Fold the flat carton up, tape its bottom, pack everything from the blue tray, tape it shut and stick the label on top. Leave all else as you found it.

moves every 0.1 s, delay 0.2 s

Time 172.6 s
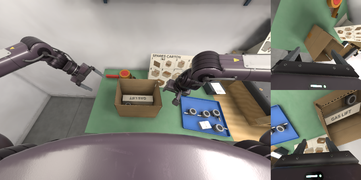C557 R557621321501595531408489536068e620531271 L442615334558582498572450548110e375544264 E500557

R552521489494533506500
R549523488494534506500
R548523488494534507500
R546526489493535506500
R543530489493534505500
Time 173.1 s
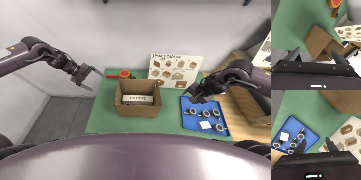C557 R588632315503598520444485582068e630548246 L442615334558582498572450548110e374544265 E500557

R538535490493533504500
R531537492493530503500
R521532494494523502500e498500517 Le501500503
R513524496496516501500e497502514
R506513497498509500500e498501509
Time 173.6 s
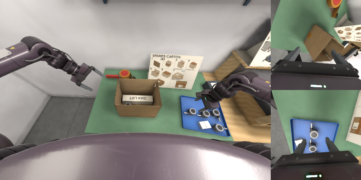C557 R610650310501600504506496600068e631551243 L442615334557582498573450548110e374544265 E500557

hold
hold
hold
R500499499
hold
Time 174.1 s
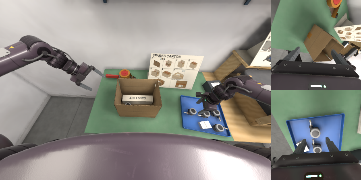C557 R614656309500600500521500598068e630551246 L442614334557582498573450548110e374544265 E500557

R499499499
R498499499
hold
hold
hold
R500513499500498500500
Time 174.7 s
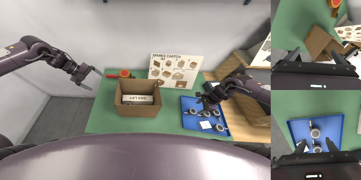C557 R614656309500600500521500598068e630551246 L442614334557582498573450548110e374544265 E500557

R499527499500497500500e497505516 Le501500503
R499530499500497500500e495508517
R499528499e496507517
R500525499
R500521499
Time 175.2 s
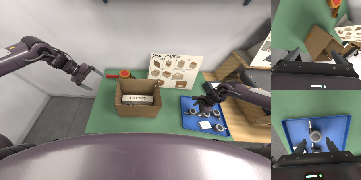C557 R613668309500600500517500598068e629553251 L442615334557582498573450548110e374544265 E500557

R500512499
R500503499500500500500
hold
R499499499500500500460
R499499499500500500460
R500499499500500500460
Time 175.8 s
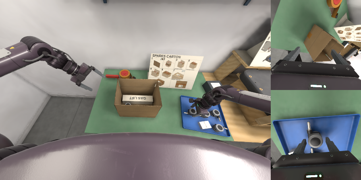C557 R613676309500600500517500598068e628555256 L442615334557582498573450548110e374544265 E500557

hold
R500499499500500500460
R499499499500500500460
R499499499500500500460
R500499499501500500490
R500499500501500500490
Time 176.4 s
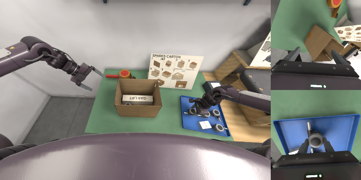C557 R613676309500600499517501598049e628555256 L442615334557582498573450548110e374544265 E500557

R500499499500500500490
hold
hold
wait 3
R499486499
R499472499500499500500
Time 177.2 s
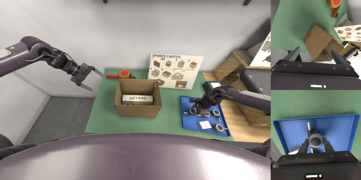C557 R614676309500600500517500598049e628555256 L442615334557582498573450548110e374544265 E500557

R496461500501495500500
R492454501503490499500
R486448503505483499500
R479445505506477498500
R470447507506473497500
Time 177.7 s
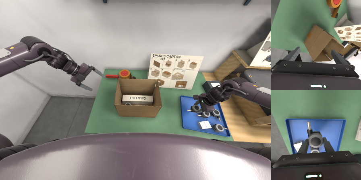C557 R611657310501600504506496600049e630552246 L442615334557582498573450548110e374544265 E500557

R462452508506470495500
R456460509506468494500
R453466510506467494500
R453469510506467493500
R453469509506468493500e493486534 Le502500502
